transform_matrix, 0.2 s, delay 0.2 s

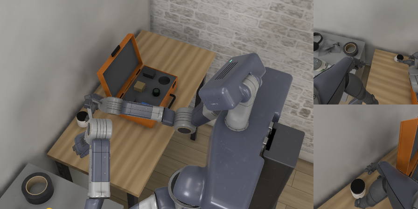R 713 -165 918, 50 28 -82, 50 -87 1, 82, tips 15 -2 124, 24 95 126, 7 95 126, -10 40 66, -21 39 59. L 499 82 1139, -3 -59 -81, -76 -52 40, 96, tips 15 12 123, 21 -106 124, 4 -106 125, -13 -107 122, -28 -104 102. Base. Camera -43 728 2324, 27 -58 -77, -90 -43 1
right matrix: 0.707 0.496 0.504 0.713 0.408 -0.868 0.282 -0.165 0.577 0.006 -0.817 0.918; gripper: 0.082; thumb: 0.015 -0.002 0.124; index: 0.024 0.095 0.126; middle: 0.007 0.095 0.126; ring: -0.010 0.040 0.066; little: -0.021 0.039 0.059
left matrix: 0.654 -0.756 -0.029 0.499 -0.623 -0.517 -0.587 0.082 0.429 0.402 -0.809 1.139; gripper: 0.096; thumb: 0.015 0.012 0.123; index: 0.021 -0.106 0.124; middle: 0.004 -0.106 0.125; ring: -0.013 -0.107 0.122; little: -0.028 -0.104 0.102
base: 0.000 0.000 0.000

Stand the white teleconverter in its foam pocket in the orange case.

right matrix: 0.704 0.502 0.502 0.718 0.412 -0.865 0.287 -0.167 0.578 0.005 -0.816 0.914; ring: -0.010 0.040 0.065
left matrix: 0.654 -0.756 -0.028 0.498 -0.623 -0.517 -0.587 0.082 0.430 0.401 -0.809 1.139
